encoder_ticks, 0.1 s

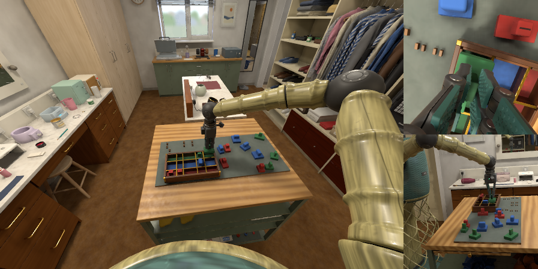R joints 110 20 58 96 108 65 -36, 752 18 136, 1 -1 -100, -98 -22 0, 11. Torso joints 721. Base. Camera 135 8 720, 77 7 -63, 9 -100 0
3301,2275,2710,3142,3272,2787,1643,11,721,0,0,2048

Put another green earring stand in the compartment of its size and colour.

3299,2274,2710,3143,3271,2785,1642,0,721,0,0,2048
